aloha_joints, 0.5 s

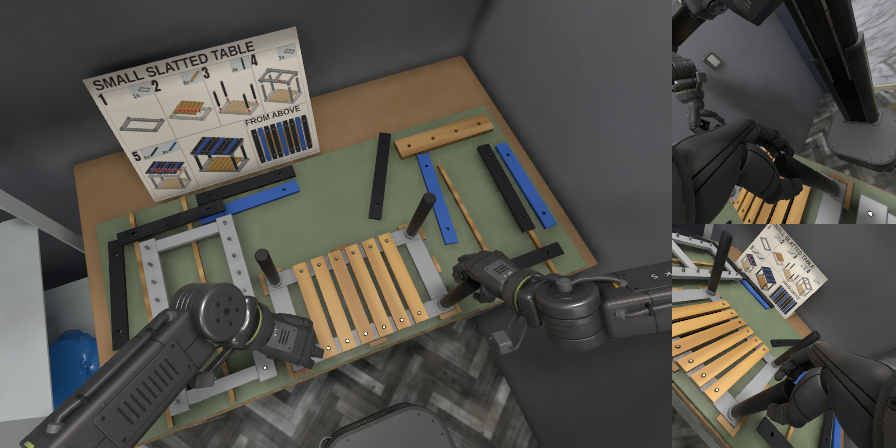R joints 107 55 -130 133 38 -58 89, 442 -178 200, -2 -1 -100, 99 14 -2, 27, tips 10 18 104, 21 57 105, 5 57 106, -9 36 47, -19 36 43. L joints 100 42 -122 96 137 -60 -93, 442 138 201, 0 1 -100, 56 83 1, 26, tips 13 -18 104, 21 -56 106, 5 -57 105, -8 -36 47, -18 -35 42. Torso joints 852. Base. Camera 380 101 847, 35 -15 -92, -35 -94 2
[1.753, 0.727, -2.125, 1.678, 2.384, -1.054, -1.616, 0.33, 0.013, -0.018, 0.104, 0.021, -0.056, 0.106, 0.005, -0.057, 0.105, -0.008, -0.036, 0.047, -0.018, -0.035, 0.042, 1.861, 0.962, -2.268, 2.321, 0.664, -1.011, 1.558, 0.33, 0.010, 0.018, 0.104, 0.021, 0.057, 0.105, 0.005, 0.057, 0.106, -0.009, 0.036, 0.047, -0.019, 0.036, 0.043, 0.852, 0.000, 0.000, 0.000]

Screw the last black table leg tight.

[1.984, 0.864, -2.410, 2.048, 1.798, -0.369, -0.298, 0.33, 0.013, -0.020, 0.104, 0.020, -0.059, 0.106, 0.006, -0.059, 0.105, -0.008, -0.034, 0.053, -0.019, -0.034, 0.047, 1.849, 1.084, -2.224, 2.065, 1.680, -0.529, -0.294, 0.33, 0.012, 0.019, 0.104, 0.020, 0.059, 0.105, 0.005, 0.058, 0.106, -0.009, 0.034, 0.052, -0.017, 0.033, 0.048, 0.851, 0.000, 0.000, 0.000]
